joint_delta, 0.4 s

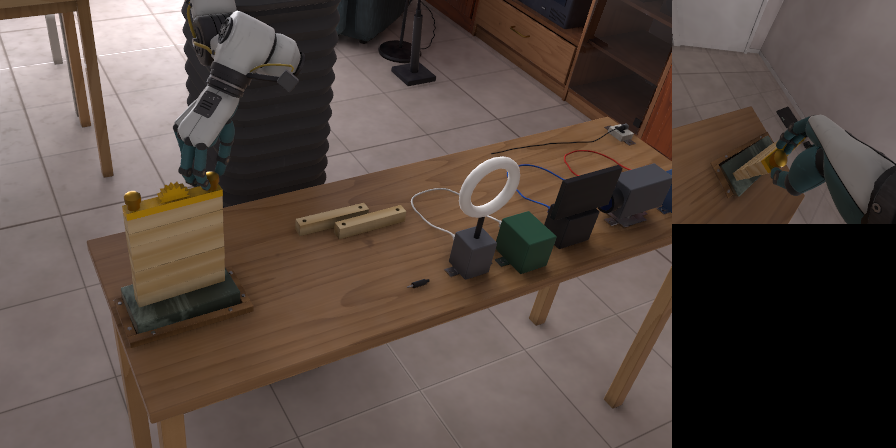R joints 38 1 77 -31 -94 52, 576 -326 269, -1 0 -100, 49 -87 -1, 28, tips 15 25 124, 24 68 125, 6 68 125, -10 43 59, -22 40 54. Torso joints 444. Base. Camera 1500 -618 968, -67 39 -63, 44 89 8

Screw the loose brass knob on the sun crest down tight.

R433629651904575039501t500499500i500500500m500500500r500497505l500499506
